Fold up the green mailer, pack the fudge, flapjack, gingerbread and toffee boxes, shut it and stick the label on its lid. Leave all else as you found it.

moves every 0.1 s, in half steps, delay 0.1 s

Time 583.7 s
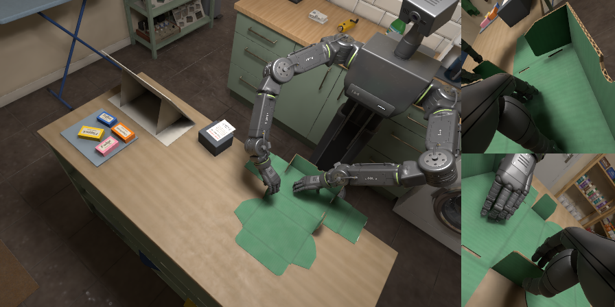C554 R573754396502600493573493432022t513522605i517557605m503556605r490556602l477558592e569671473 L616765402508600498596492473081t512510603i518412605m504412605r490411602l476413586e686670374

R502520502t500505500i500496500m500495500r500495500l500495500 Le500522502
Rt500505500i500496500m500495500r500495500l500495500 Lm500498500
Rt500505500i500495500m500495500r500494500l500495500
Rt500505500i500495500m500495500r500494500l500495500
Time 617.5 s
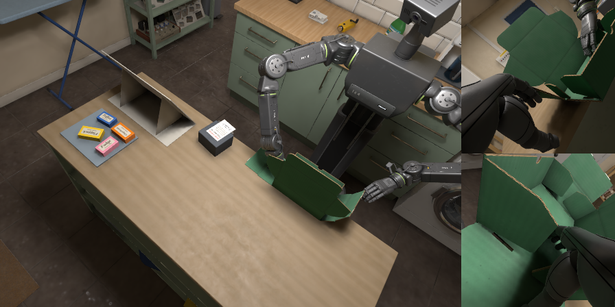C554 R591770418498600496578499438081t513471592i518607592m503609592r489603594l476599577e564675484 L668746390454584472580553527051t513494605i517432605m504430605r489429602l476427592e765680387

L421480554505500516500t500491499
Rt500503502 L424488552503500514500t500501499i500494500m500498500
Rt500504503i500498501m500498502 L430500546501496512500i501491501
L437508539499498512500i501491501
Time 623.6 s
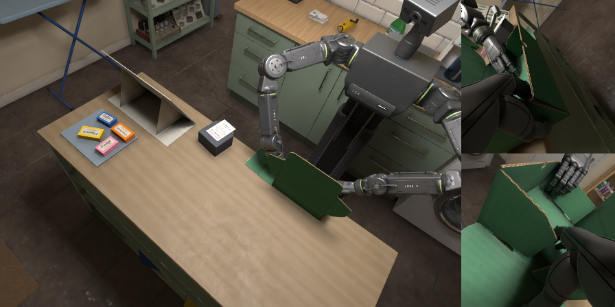C554 R591770418498600496578499438081t513471592i517607593m503609592r489603594l476599577e564675484 L646762395493599488587500452034t513475604i517429605m503429606r489429602l477434592e717666367

Lt503475489i500516498m500509498r500504500
Lt504466481i500521496m500512497r500506499l500501500
L498498502t504469483m500509498r500506499
Lt504470483i500516496m500508498r500505499l500503500
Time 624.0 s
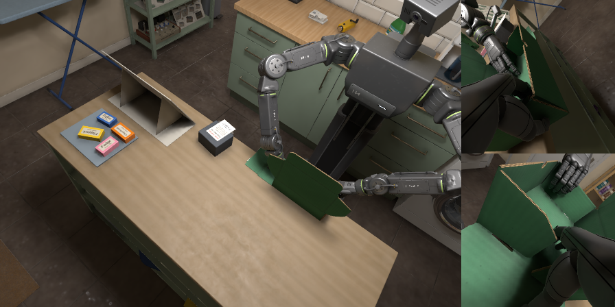C554 R591770418498600496578499438081t513471592i517607593m503609592r489603594l476599577e564675484 L647762394493599488588500452020t513469602i517437604m503435604r489433602l477435592e717666367

Lm500509499
Lt504470483r501505500l500503500
hold
hold
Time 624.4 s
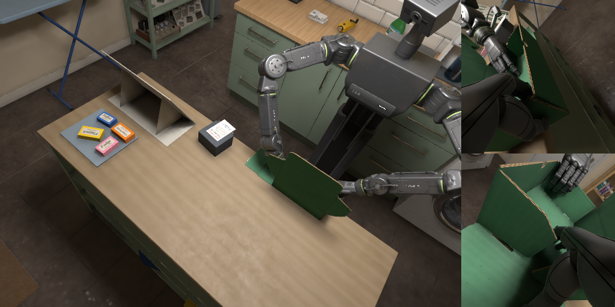C554 R591770418498600496578499438081t513471592i517607593m503609592r489603594l476599577e564675484 L646762394493599488588500452020t513469603i518438604m503436605r490435602l477436592e717666367

Lm500507498r500505499l500501500
hold
hold
hold
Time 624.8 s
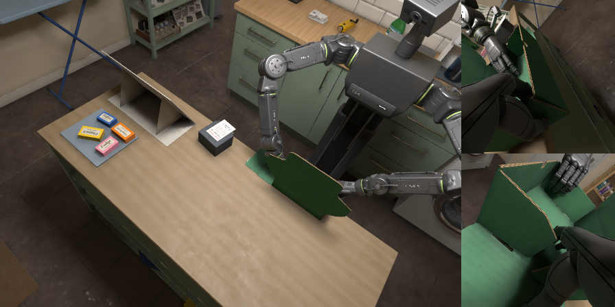C554 R591770418498600496578499438081t513471592i517607593m503609592r489603594l476599577e564675484 L646762394493599488588500452019t513469603i518439604m503436605r490435602l477437592e717666367

Lt505469483
Ll501501500
hold
Lt504470483
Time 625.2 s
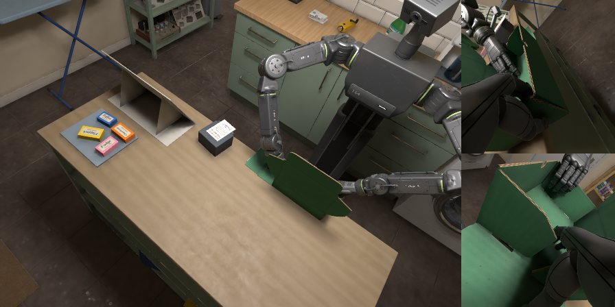C554 R591770418498600496578499438081t513471592i517607593m503609592r489603594l476599577e564675484 L647762394493599488588500452018t513468603i518440604m503437604r490436602l477437592e717666367

Ll500501500
Li499513497
Lr500504500
hold
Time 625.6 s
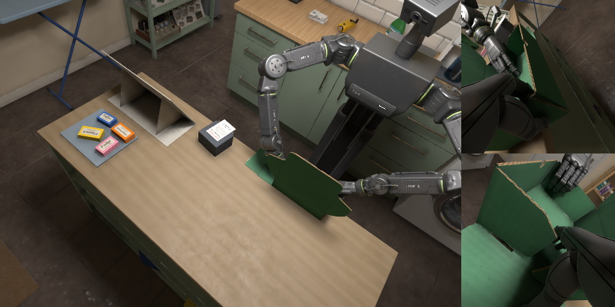C554 R591770418498600496579499438081t513471592i517607593m503609592r489603594l476599577e564675484 L647762394493599488588500452016t514468603i517441604m503438604r490437602l477437592e717666367

hold
Lr500504499
Lm501504499
Lr500505499
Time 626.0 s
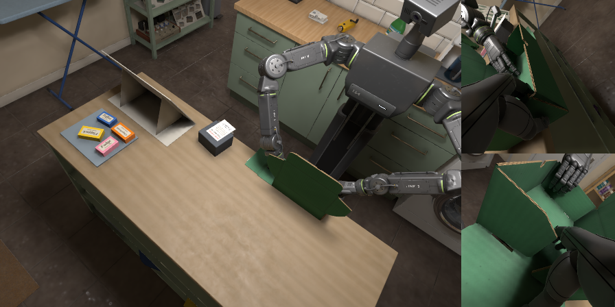C554 R591770418498600496579499438081t513471592i517607593m503609592r489603594l476599577e564675484 L647762394493599488588500452016t514468603i517441604m503438604r489437602l477437592e717666367

Lr500504499
Lt503472484
hold
hold
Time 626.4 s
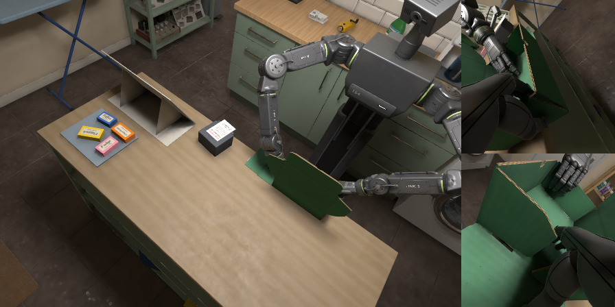C554 R591770418498600496579499438081t513471592i517607593m503609592r489603594l476599577e564675484 L647762394493599488588500452015t513468603i517442604m504439604r489438602l477437592e717666367

L490498505t503475487i500510497
L488500505t501489496i500504499m500501500r500501500
L486500505t500501500i500499500m500499500r500499500
L486502505i500498500m500498500l500498500
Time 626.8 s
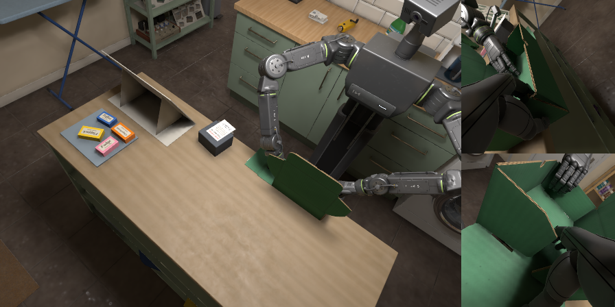C554 R591770418498600496578499438081t513471592i517607593m503609592r489603594l476599577e564675484 L646762394493599488588500452017t514470603i517442604m504439604r489438602l477437592e717666367

L488504505t500500499i500497500m500497500r500497500l500497500
L490506503t500498499i500497500m500497500r500497500l500496500
L494508503t500500499i500496500m500495500r500495500l500495500
L496508504t500509500i500492501m500494501r500494500l500496500
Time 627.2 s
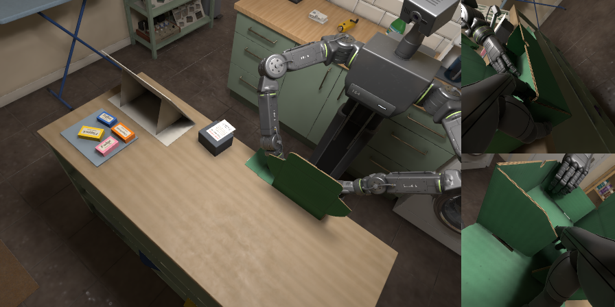C554 R591770418498600496578499438081t513471592i517607593m503609592r489603594l476599577e564675484 L645762395493599488588500452028t513476604i517437604m504435604r489434602l478433592e716667367

L498508504t499511500i500492501m500494501l500499500
L498508502t500511500i501493501r500499501
Lt500505500i501497500m499498500r500502501
Lt500501500i500501500m499499500l499501500
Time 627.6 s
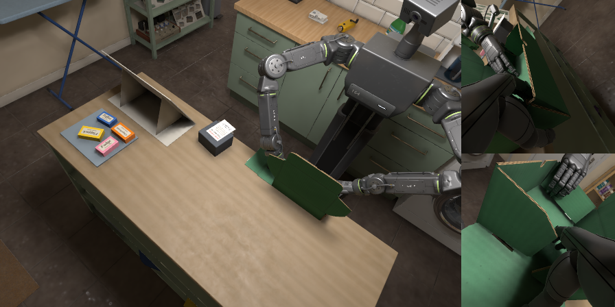C554 R591770418498600496579499438081t513471592i517608592m503609592r489603594l476599577e564675484 L645763395493599488588500452047t513488604i518428605m504429605r489430602l478432592e716668367

Li500504500
Li500505500m500501500r501502500
Li500505500m500503500
Lm500504500r501502499
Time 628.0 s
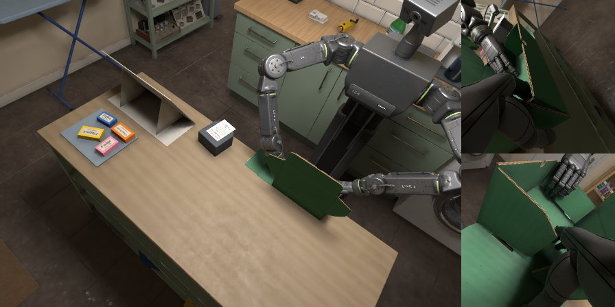C554 R591770418498600496579499438081t513471592i517608592m503609592r489603594l476599577e564675484 L645764395493599488588500452044t513487604i518433605m503429605r490431602l477433592e716669367

Lm500505500r500502499
Li500503500
L500502500
Lm500503501
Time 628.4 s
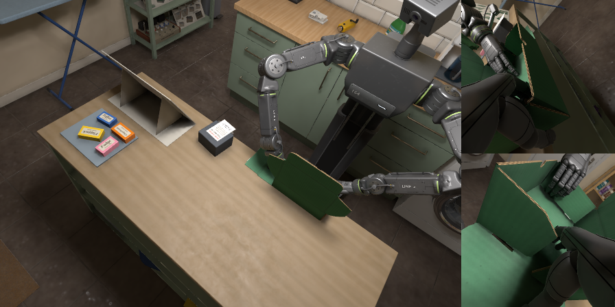C554 R591770418498600496579499438081t513471592i517608592m503609592r489603594l476599577e564675484 L645764395493599488588500452041t513487604i518435605m503433605r490433602l477433592e716669367

Lr500499501
Lm500503500r500500501
Lr500501500
Li500499500r500502500
